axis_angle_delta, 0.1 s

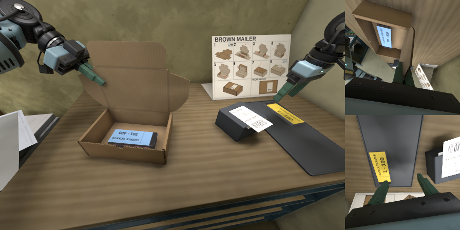R 620 -419 121, 15 8 -99, -39 92 2, 76. L 612 217 185, -9 -70 -71, 99 -14 1, 3. Base. Head -1 40. Camera 236 -2 353, 77 -1 -64, -2 -100 0

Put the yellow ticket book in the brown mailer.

right position: 2.5 -4.9 -1.0; rotation: -0.06 -0.06 -1.00 8.0
left rotation: -0.95 0.03 0.32 0.1; gripper: 0.0
base: 0.0 0.0 0.0
head: 0.0 -0.1
